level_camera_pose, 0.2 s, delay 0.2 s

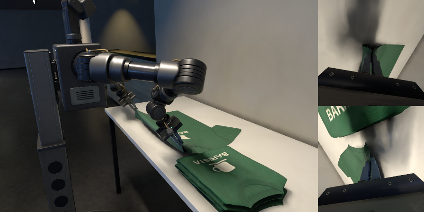R 78 478 1038, 50 84 23, -76 55 -35, 4. L -184 477 1607, 50 84 23, 76 -55 35, 5. Base. Camera 555, -1 28 96, 100 4 0
R519620509550584523424555465004 L454619652550584523576445535005 B500500500

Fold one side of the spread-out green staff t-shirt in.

R513625506553581524426558467003 L448625648552582524574442534003
